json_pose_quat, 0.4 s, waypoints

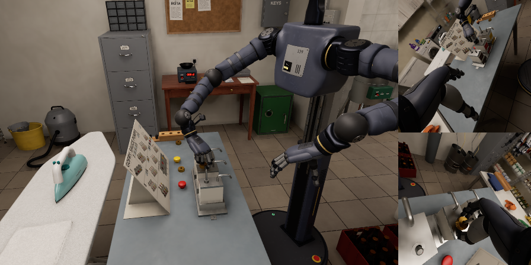R 530 -35 154, 0 0 -100, -34 94 0, 37, tips 15 21 124, 24 73 126, 7 73 125, -10 40 66, -21 39 59. L 419 381 327, 0 0 -100, -57 82 0, 96, tips 15 12 123, 21 -106 124, 4 -106 125, -13 -107 122, -28 -104 102. Base. Camera 934 839 807, -36 -81 -46, -91 41 -2
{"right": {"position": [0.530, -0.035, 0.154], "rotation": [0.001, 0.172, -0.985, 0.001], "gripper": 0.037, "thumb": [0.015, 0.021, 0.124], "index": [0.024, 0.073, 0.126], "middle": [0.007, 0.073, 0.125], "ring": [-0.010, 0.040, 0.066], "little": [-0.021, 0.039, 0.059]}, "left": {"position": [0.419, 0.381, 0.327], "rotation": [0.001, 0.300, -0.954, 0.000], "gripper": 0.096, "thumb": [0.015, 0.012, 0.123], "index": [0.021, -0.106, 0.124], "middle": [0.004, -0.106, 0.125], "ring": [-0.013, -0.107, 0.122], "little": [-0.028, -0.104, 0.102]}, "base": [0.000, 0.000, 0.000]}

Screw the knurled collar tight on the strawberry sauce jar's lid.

{"right": {"position": [0.531, -0.036, 0.153], "gripper": 0.013, "thumb": [0.016, 0.038, 0.121], "index": [0.023, 0.061, 0.123], "middle": [0.006, 0.062, 0.123], "ring": [-0.010, 0.040, 0.063], "little": [-0.021, 0.039, 0.056]}}
